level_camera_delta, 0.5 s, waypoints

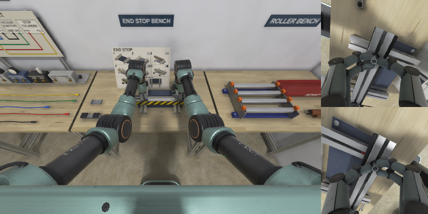R 106 607 504, 0 100 0, 47 0 -88, 8, tips 0 -14 130, 12 12 131, -12 10 130. L -112 607 504, 0 100 0, -31 0 95, 6, tips 0 13 130, 12 -12 132, -12 -7 130. Base. Head 0 54. Camera 1572, 0 81 58, 100 0 0

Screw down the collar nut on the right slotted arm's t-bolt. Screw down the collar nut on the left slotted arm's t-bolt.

R500495500500500500519t500490500i500510500m500512501 L499493500500500500506t500504500i500497500m500497500 B500500500 E499500
